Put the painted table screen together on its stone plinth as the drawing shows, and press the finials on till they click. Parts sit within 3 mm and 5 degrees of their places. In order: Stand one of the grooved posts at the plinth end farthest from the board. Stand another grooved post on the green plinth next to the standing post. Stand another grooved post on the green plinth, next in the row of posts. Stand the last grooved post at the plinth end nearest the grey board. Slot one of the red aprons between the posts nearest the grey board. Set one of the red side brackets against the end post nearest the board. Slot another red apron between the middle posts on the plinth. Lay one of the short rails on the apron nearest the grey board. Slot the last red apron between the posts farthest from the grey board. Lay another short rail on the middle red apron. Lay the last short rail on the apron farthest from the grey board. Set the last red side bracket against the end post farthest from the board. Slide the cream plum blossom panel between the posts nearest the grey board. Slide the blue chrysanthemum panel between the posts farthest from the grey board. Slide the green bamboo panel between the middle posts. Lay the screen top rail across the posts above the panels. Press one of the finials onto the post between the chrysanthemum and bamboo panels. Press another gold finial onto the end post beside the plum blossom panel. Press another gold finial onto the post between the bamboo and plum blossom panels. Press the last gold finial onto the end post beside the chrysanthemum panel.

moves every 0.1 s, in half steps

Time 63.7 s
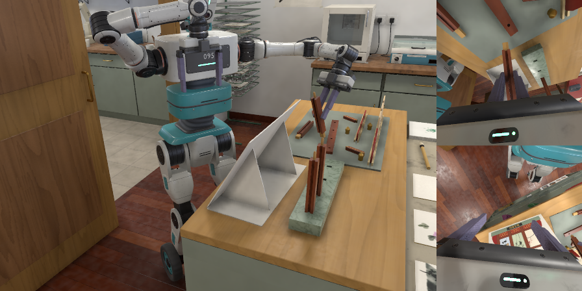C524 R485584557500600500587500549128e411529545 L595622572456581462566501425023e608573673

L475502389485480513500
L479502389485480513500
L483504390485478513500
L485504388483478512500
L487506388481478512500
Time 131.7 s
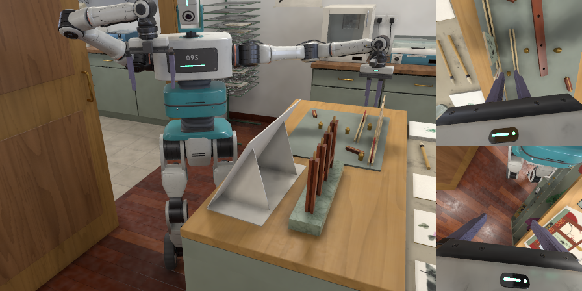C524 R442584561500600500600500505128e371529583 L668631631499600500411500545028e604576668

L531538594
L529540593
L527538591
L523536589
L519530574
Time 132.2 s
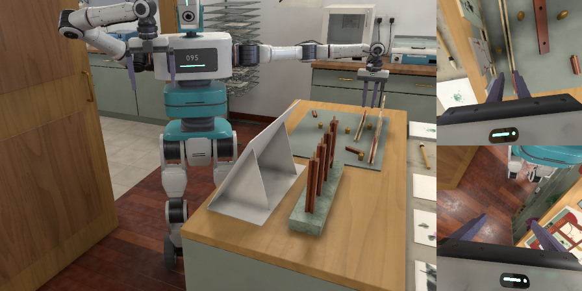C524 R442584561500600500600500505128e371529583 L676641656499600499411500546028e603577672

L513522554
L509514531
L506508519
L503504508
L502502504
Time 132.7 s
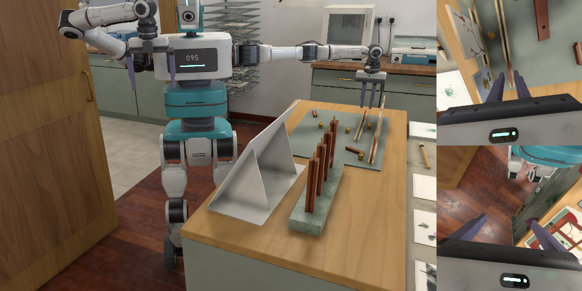C524 R442584561500600500600500505128e371529583 L678645665499600499411500546028e603577671

hold
hold
hold
L500520500e496516500
L500540500500498498500
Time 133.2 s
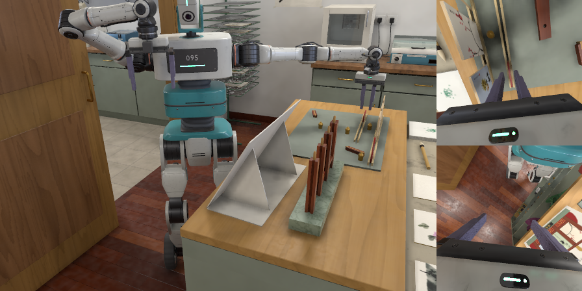C524 R442584561500600500600500505128e371529583 L678648665500600500411500545028e603579671

L500546500
L500540502500500500472
L500526500
L500512498
hold
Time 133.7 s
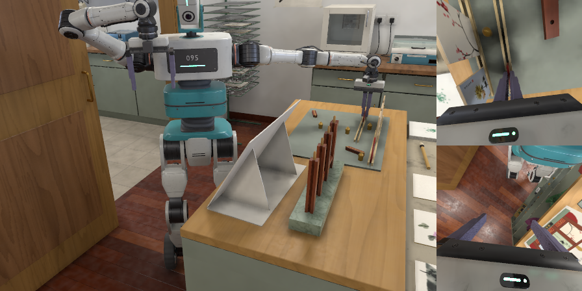C524 R442584561500600500600500505128e371529583 L678656666500600500411500545005e603583670

hold
hold
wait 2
L500464500
L500428500
L500410500
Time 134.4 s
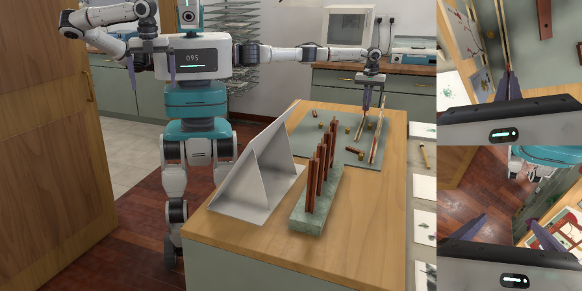C524 R442584561500600500600500505128e371529583 L678648665500600499411501545005e603579672

L500404502e502464500
L500402500
L500406500
L498418502
L498438500
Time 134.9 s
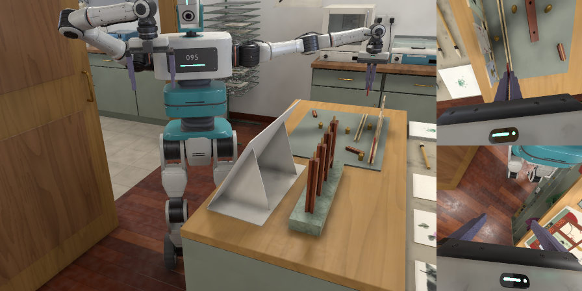C524 R442584561500600500600500505128e371529583 L678621666501600499411501545005e603568670

L500468500
hold
hold
hold
hold
B501500493
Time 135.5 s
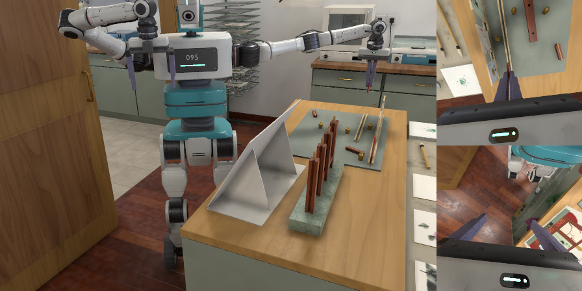C524 R441584561500600500600500505128e371529583 L678618665500600500411501545005e604566669

B502500479
L500498498 B503500464
L498498496502500500500 B504500452
R498500500 B504500442
L500500498 B505500435
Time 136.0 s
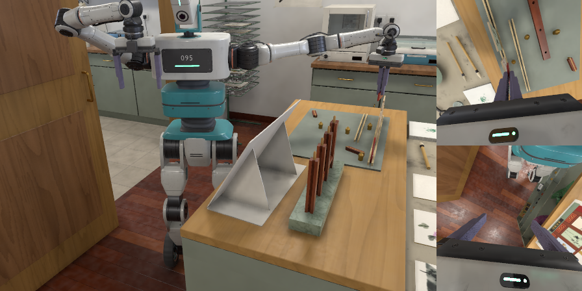C524 R427584565500600500599500487128e362529597 L677618627500600500420500560005e605566648

R498500502 L500500498 B506499430
B506499429
B505500432
B505500437
L502500502 B505500445
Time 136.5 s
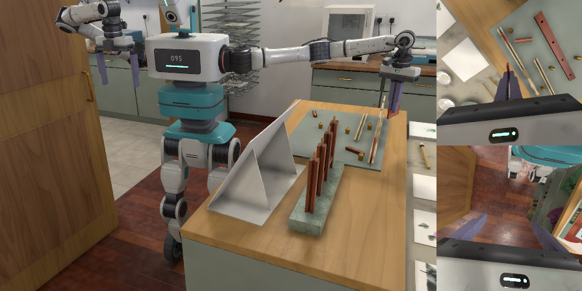C524 R407584577500600500593500462128e352529624 L665618572500600500438500578005e600565609

B504500456
R500500498 B502500470
L502500504 B501500484
R504500500 L503502506 B503500496
B510500501
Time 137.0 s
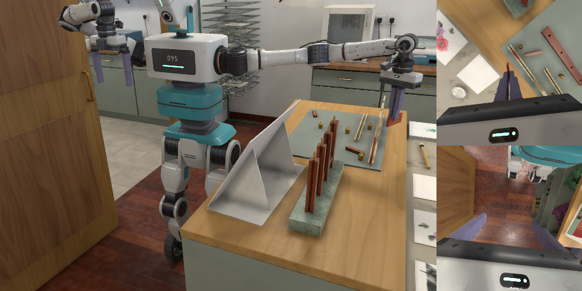C524 R401584581500600500589500455128e350529635 L658618557500600500444500583005e595565595

L500500498 B521500502
B533500501
B543500501
B551500501
B557500502
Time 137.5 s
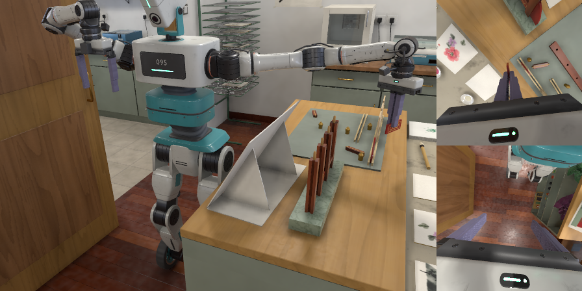C524 R392584560500600500590500456128e342529617 L649618538500600500444500583005e587565579

B561500502
B564500502
B565500502
B563500503
B560500503
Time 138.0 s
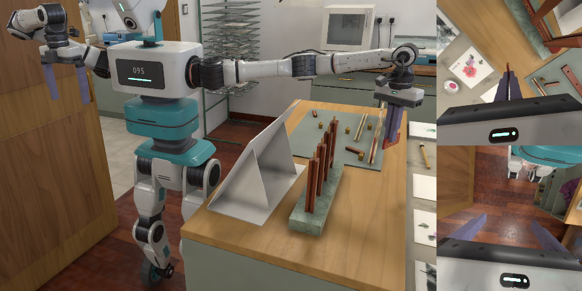C524 R377584528500600500590500457128e326529584 L634618507500600500443500582005e572565548

B555500502
B548500501
B539500501
B529500501
B518500501
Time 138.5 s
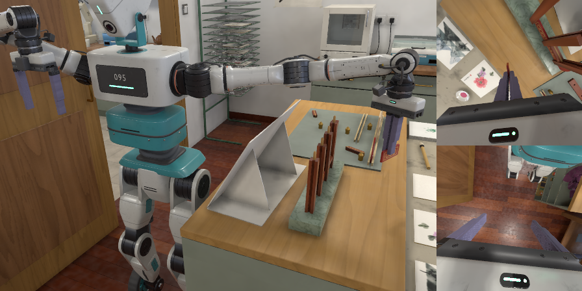C524 R367584507500600500590500457128e315529561 L624618488500600500443500582005e562565527

B508500500
hold
hold
hold
hold
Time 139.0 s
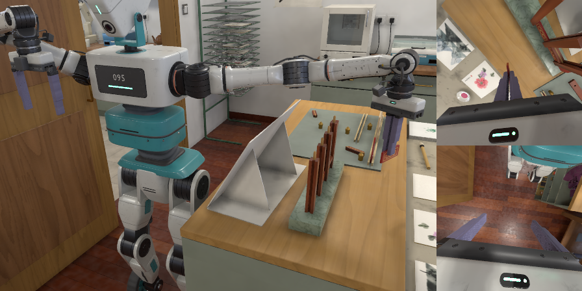C524 R367584507500600500590500457128e315529559 L624618488500600500443500582005e561565525

hold
hold
L487476493500498500500
L470456483500494500500
L443466470500490500500e500490540
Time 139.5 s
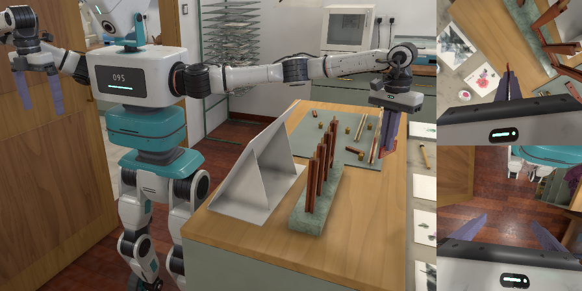C524 R367584507500600500590500457128e315529559 L620612485501600500440500580005e561564527

L420488460500484500500e498486556
L407494463500478502500e494472556
L405486468498472504500e491458545
L411472483498468504500e488454541
L418460496500466504500e486456535
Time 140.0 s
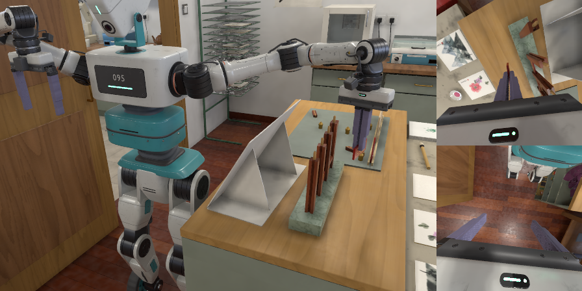C524 R367584507500600500590500457128e315529559 L595607477501600500422501563005e559555541

L415454502500470502500
L410454499500476502500
L412458497498480502500
L420464496498484502500
L440478498500488502500
